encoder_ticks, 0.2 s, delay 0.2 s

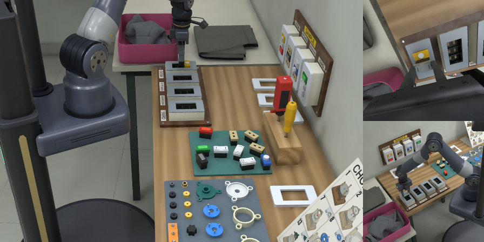R joints -26 47 83 0 50 50, 496 211 93, -1 -1 -100, -41 -91 1, 43. Torso joints 532. Base. Camera -271 -1237 943, 38 72 -58, 89 -46 2
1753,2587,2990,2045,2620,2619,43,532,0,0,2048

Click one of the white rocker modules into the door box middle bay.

1753,2613,2992,2045,2592,2619,33,532,0,0,2048
